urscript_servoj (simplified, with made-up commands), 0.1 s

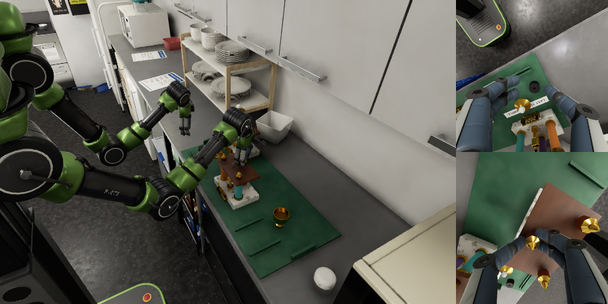R joints -19 33 81 9 -76 167, 677 1 1159, 0 0 -100, -84 -54 0, 15, tips 0 -18 145, 12 14 146, -12 15 146. L joints 8 16 106 -29 -93 -140, 567 342 1142, 0 0 -100, 55 84 0, 39, tips 0 28 145, 12 -28 147, -12 -28 146. Torso joints 827. Base. Camera 241 -701 1856, 36 70 -62, 89 -46 -1
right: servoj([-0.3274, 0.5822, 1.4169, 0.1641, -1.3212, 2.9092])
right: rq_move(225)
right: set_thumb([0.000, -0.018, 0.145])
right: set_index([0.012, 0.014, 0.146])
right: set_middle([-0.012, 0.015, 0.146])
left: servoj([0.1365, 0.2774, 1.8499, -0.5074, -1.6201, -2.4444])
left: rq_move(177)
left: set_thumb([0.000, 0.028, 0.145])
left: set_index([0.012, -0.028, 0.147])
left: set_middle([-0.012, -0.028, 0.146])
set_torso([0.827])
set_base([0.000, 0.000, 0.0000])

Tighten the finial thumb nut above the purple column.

right: servoj([-0.3347, 0.5790, 1.4247, 0.1263, -1.3135, 2.9567])
right: rq_move(255)
right: set_thumb([0.000, -0.007, 0.142])
right: set_index([0.012, 0.007, 0.144])
right: set_middle([-0.012, 0.006, 0.144])
left: rq_move(176)
left: set_index([0.012, -0.028, 0.146])
left: set_middle([-0.012, -0.027, 0.146])
set_base([0.000, 0.000, 0.0001])
